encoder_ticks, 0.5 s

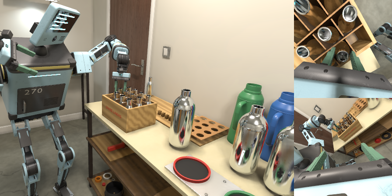R joints 149 58 -88 107 -27 62 -10, 437 -123 392, -6 88 -48, 84 -21 -50, 110. L joints 50 122 -19 131 121 -61 -30, 354 399 170, 13 -16 -98, -81 -59 -1, 48. Torso joints 336. Base. Camera 1337 -351 542, -66 68 -32, 70 71 8
3744,2707,1046,3267,1736,2751,1937,110,2617,3438,1827,3537,3421,1350,1705,48,336,0,0,2048

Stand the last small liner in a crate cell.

3744,2707,1046,3267,1736,2751,1938,110,2663,3457,1862,3500,3488,1273,1678,48,336,0,0,2048
